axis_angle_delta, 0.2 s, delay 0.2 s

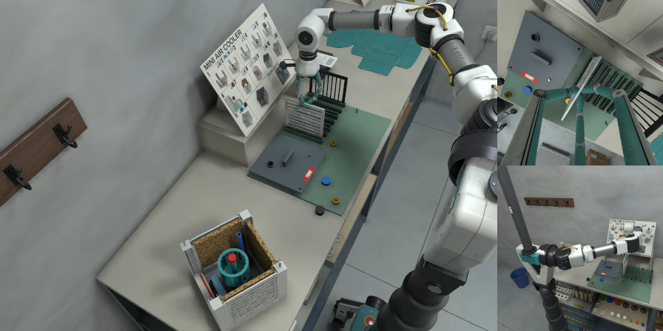R 579 -453 187, 0 3 -100, -2 -100 -3, 4, tips 0 -8 200, 8 4 199, -7 4 199. Base. Camera 148 586 1217, 36 -52 -78, -87 -49 -7

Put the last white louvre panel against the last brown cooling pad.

position: 0.0 0.0 1.4; rotation: 0.19 0.67 0.72 0.1; gripper: 0.0; thumb: 0.0 0.9 -0.3; index: -0.3 -0.7 -0.2; middle: 0.4 -0.7 -0.2
base: 0.0 0.0 0.0
